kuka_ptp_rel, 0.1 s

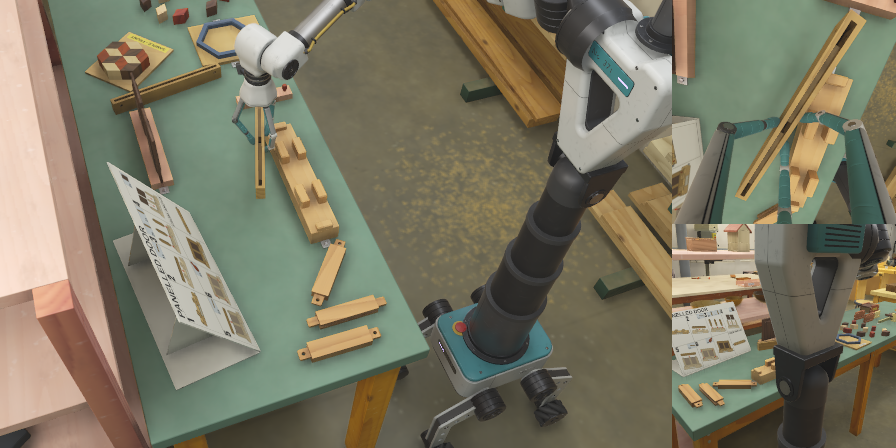R joints 65 64 -85 89 78 -71 -137, 552 -482 118, 1 -1 -100, -96 29 -1, 36, tips 0 -13 201, 25 16 200, -25 16 200. Torso joints 522. Base. Camera 877 653 1374, -26 -53 -80, -93 37 6

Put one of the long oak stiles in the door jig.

PTP_REL {A1 -0.12, A2 1.70, A3 -0.27, A4 4.93, A5 -0.76, A6 -0.31, A7 0.36}
GRIP(21.4)
